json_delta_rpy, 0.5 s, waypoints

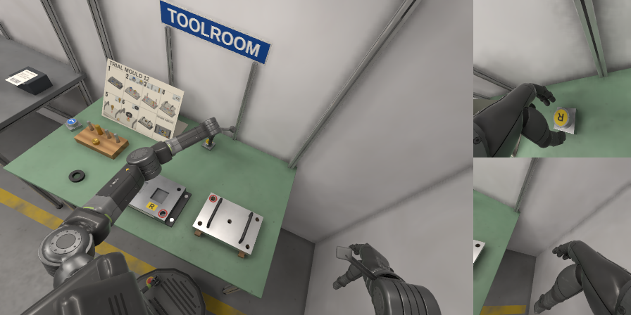R 474 -303 379, 0 0 -100, 100 0 0, 96, tips 15 -12 123, 21 106 124, 4 106 125, -13 107 122, -28 104 102. L 692 410 69, 0 0 -100, -64 -76 0, 62, tips 15 -8 124, 24 -85 125, 6 -85 125, -10 -41 66, -21 -39 59. Base. Camera 140 -68 927, 53 28 -80, 66 -73 19

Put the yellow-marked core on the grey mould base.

{"left": {"position": {"x": 0.5, "y": -0.5, "z": -23.8}, "rotation": {"roll": -0.3, "pitch": -0.3, "yaw": 0.5}, "thumb": {"thumb_x": 0.1, "thumb_y": 0.2, "thumb_z": 0.0}, "index": {"index_x": 0.0, "index_y": 0.3, "index_z": 0.0}, "middle": {"middle_x": 0.0, "middle_y": -0.1, "middle_z": 0.0}, "ring": {"ring_x": 0.0, "ring_y": -0.1, "ring_z": 0.1}, "little": {"little_x": -0.2, "little_y": 0.5, "little_z": -0.3}}}
